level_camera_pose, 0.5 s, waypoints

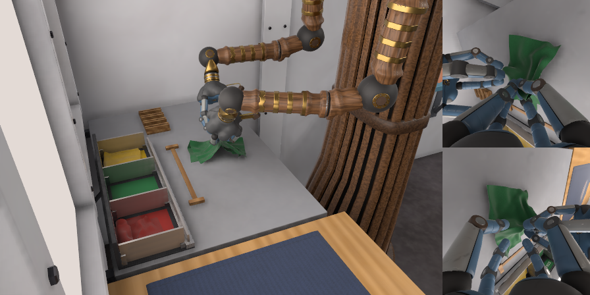R -26 715 1249, 11 76 -65, -60 -46 -65, 49, tips 0 -34 179, 34 0 179, 0 34 179, -34 0 179. L -19 719 1192, -14 80 58, 82 42 -38, 2, tips 0 11 180, 7 0 182, -2 -10 181, -14 -3 180. Base. Camera 794, -1 54 84, 100 2 0
R493679562511576435440454435049t500500500i500500500m500500500r500500500 L495680548486580558582542462002t500500500i500500500m500500500r500500500 B500500500

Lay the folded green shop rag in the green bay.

R495687562510575435439454436050t500500501i501500500m501500500r499501500 L495680548486580558582542462000t500484491i475500486m501523485r521503487
